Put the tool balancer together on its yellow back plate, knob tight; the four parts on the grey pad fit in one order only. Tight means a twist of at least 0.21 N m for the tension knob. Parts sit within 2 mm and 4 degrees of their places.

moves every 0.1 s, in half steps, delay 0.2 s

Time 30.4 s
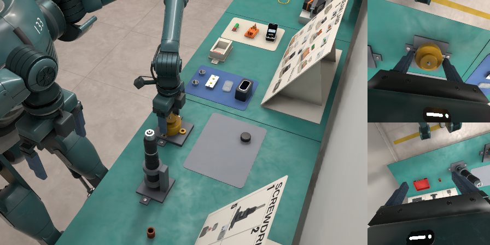C548 R440658374500600500547500588110e392615316 L491718451500600500543500590078e493632519

L500490500500492500500
L500474500500480500500
L513458499500472500500
L529446496500468500466
L555456490500466500500
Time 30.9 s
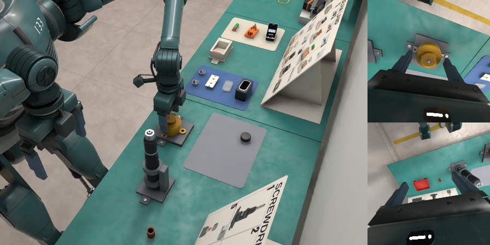C548 R440658374500600500547500588110e392615316 L491715451500600500534500594078e493631519

L579482486500464500500
L589504485500464500500e512498472
L591514485500462500500e516502463
L594518483500462500500e517506461
L591520485500462498500
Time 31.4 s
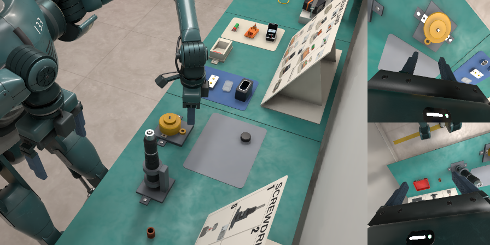C548 R440658374500600500547500588110e392615316 L512709447500600500498500600044e494629515

L591520485500462498500
L592518483500464498500
L589520485498466498500
L583522485498468498500
L568522488500472498500
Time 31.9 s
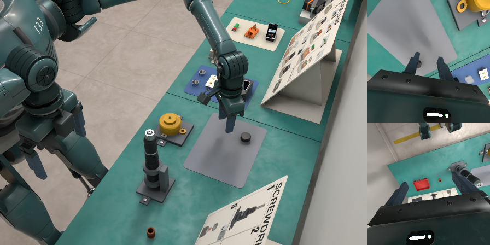C548 R440658374500600500547500588110e392615316 L534713444499600500468499595044e498632505

L545520491500480498500
L526516495500488498500
L511510498
L502506498
L502502500
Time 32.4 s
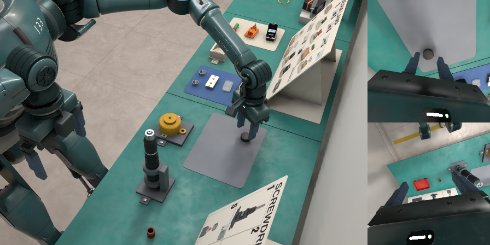C548 R440658374500600500547500588110e392615316 L547718441500600500450500587044e500638494

hold
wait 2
L500510500
L500522500
L500530500
L500528500
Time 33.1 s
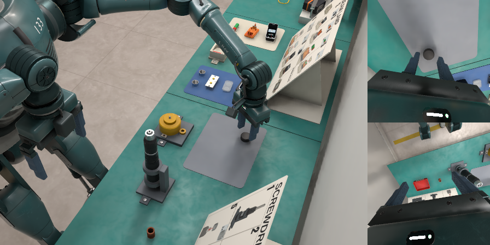C548 R440658374500600500547500588110e392615316 L548720441501600500450500587044e500639494

L500518498
hold
hold
L500500502500500500460
L500500502500500500460
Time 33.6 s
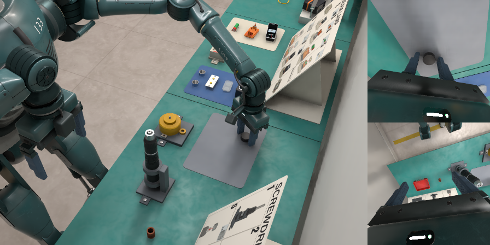C548 R440658374500600500547500588110e392615316 L548725441500600500450500587044e500642492

L500500500500500500460
L500500500500500500464
hold
hold
L500498500
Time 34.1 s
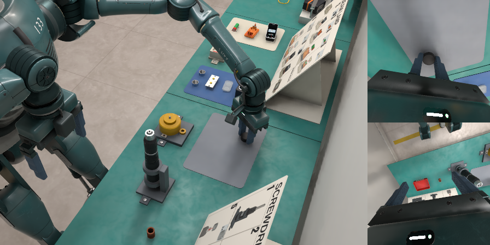C548 R440658374500600500547500588110e392615316 L548725441500600500450500587028e500642492

L498486500
L492472500500496500500
L472460506500486500500e496464530
L449458509500476502500e493458543
L430464513500468502500e489458553
L417470515500466502500
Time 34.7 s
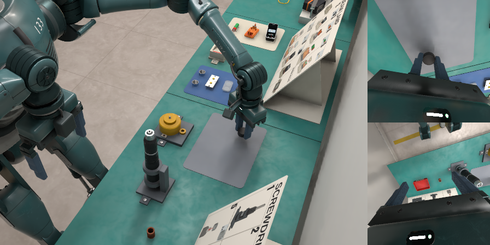C548 R440658373500600500547500588110e392615316 L544719442501600500445500583028e500638495

L413476514500464500500
L411480515500462500500
L411480515500460502500
L411480515500460502500
L413482516500460502500
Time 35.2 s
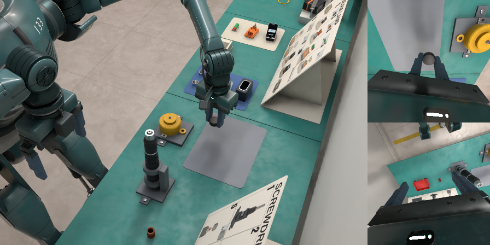C548 R440658373500600500547500588110e392615316 L521712446501600500421501561028e497630509

L411482515500462502500e483482529
L415486514500464502500e486486526
L424492512502466500500
L443502510502472500500e497510516
L462510506500480502500e498522510
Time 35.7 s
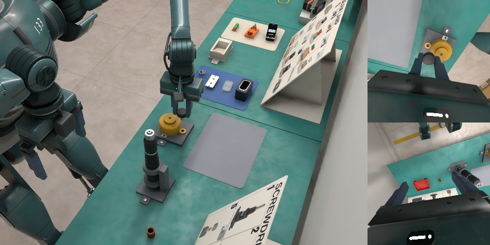C548 R440658374500600500547500588110e392615316 L498707450500600500405500530028e492626519

L481510502500490502500e500518508
L494506501500492500500e500508498
L500504500500472500500e500502498
L500502500500446500500
L500500500500432500500
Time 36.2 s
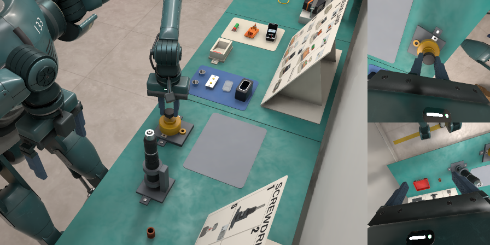C548 R440659374500600500547500588110e392615316 L491709451500600500401500514028e492629521

L500500500500434500500
L502500500500446500500
L502500500500462500500
L500500500500480500500e500494498
hold
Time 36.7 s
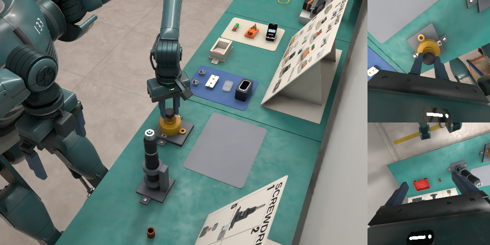C548 R440658374500600500547500588110e392615316 L491709451500600500408500461028e492630521

hold
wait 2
L500502500
L500504500
L500508500
L500510500
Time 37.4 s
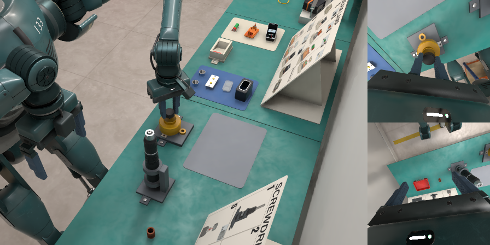C548 R440658374500600500547500588110e392615316 L491709451500600500410500456028e492629521

L500510500
L500508500
hold
hold
L500500500
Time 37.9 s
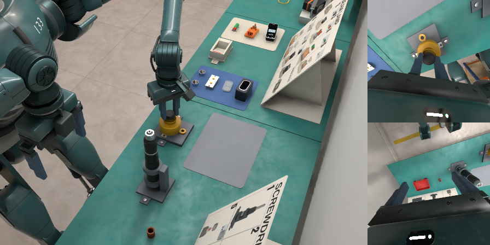C548 R440658374500600500547500588110e392615316 L491711451500600500410500456028e492630521

hold
hold
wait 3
L500500500500542500500
L500500500500584500500
L500500500498600500500
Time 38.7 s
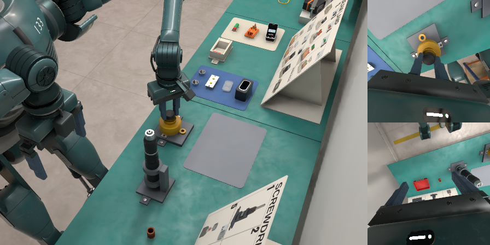C548 R440658374500600500547500588110e392615316 L491711451500600500409500459028e492630521

L500500500498602500500e499494496
L498500500500604500500
L498500500500604500500
L498500500500604500500
L498500500500604500500e500496498
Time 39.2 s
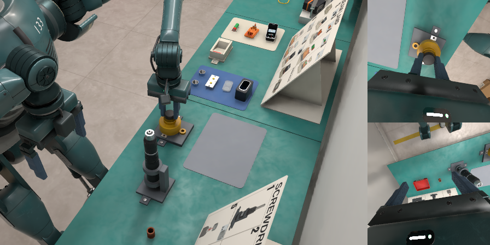C548 R440658374500600500547500588110e392615316 L491711451500600500408500540028e492629521

L498500500500602500500
L498502500500602500500
L498502500500602500500
L498500500500604500500e500496500
L498500500500604500500
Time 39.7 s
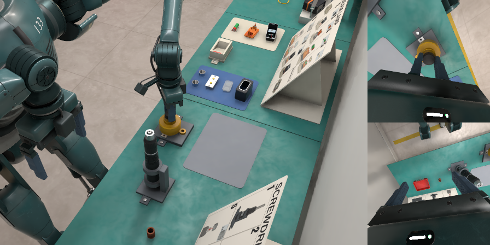C548 R440658374500600500547500588110e392615316 L491711451500600500479500598028e492629521

L498500500500602500500
L498498500500602500500e500496500
L498498500500604500500
L498498500500604500500
L498496500500594500500e498494498
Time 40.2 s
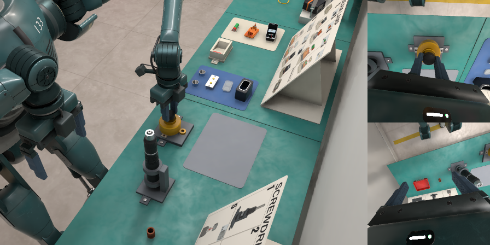C548 R440658374500600500547500588110e392615316 L491711451500600500575500567028e492629520

L500496500500562500500
hold
hold
hold
L500500500
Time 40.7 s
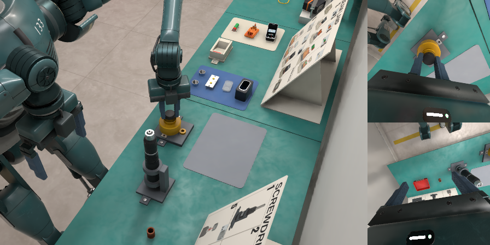C548 R440658373500600500547500588110e392615316 L491711451500600500598500518028e492628520

hold
hold
hold
L500500500500500500510
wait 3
L500500500500498500500
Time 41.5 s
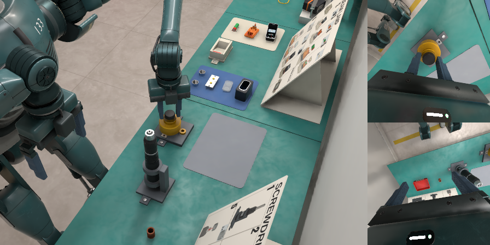C548 R440658374500600500547500588110e392615316 L491711451500600500598500518038e492628520

L500498500500464500500
L500498502500420500500
L500498502500394500500e499500504
L500500500500390500500
L500500500500388500500
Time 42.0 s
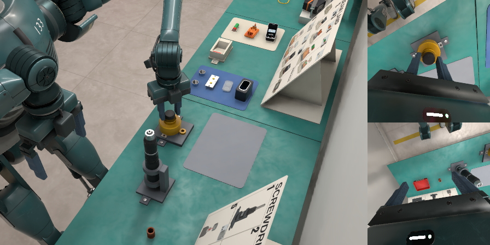C548 R440658374500600500547500588110e392615316 L491710451500600500585500553038e492629521

L500502500500388500500e500500500
L500500500500388500500
L498500500500388500500
L498500500500388500500e500500500
L500502500498388500500
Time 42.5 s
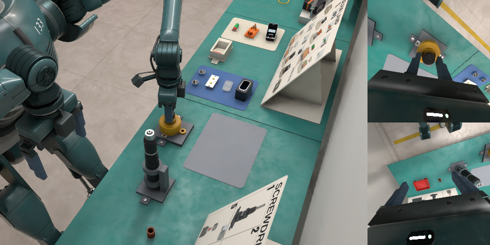C548 R440658373500600500547500588110e392615316 L491710451500600500499500600038e492629521

L500500498498388500500
L500500500500386500500e500498498
L500500500500390500500
L500500500500388500500
L500502502500390500500e500502498
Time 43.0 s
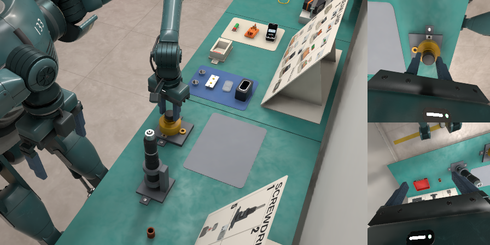C548 R440658374500600500547500588110e392615316 L491711451500600500413500550038e492629521

L502500500500388500500
L500500498500388500500
L500500500500386500500e500500500
L500500500500386500500
L500500500500388500500
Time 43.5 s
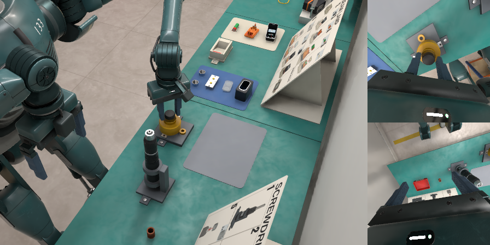C548 R440658374500600500547500588110e392615316 L491711451500600500412500452038e492630521

L500502500500388500500e500500500
L500502502500388500500
L500500500500388500500
L500500500500390500500
L500500500500388500500e500500498
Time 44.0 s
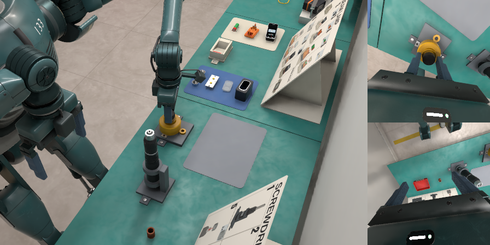C548 R440658373500600500547500588110e392615316 L491711451500600500497500400038e492630521

L500500500500388500500
L500500500500390500500
L500502500500392500500e500502498
L500500500500426500500
L500500500500468500500
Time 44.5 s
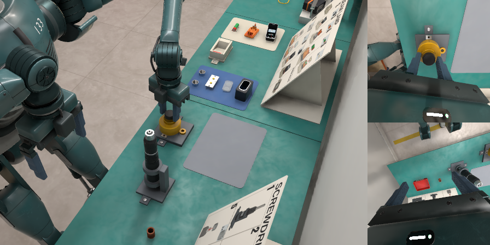C548 R440658374500600500547500588110e392615316 L491711451500600500584500445038e492631522

L500500500
L500500500500500500461
hold
hold
hold
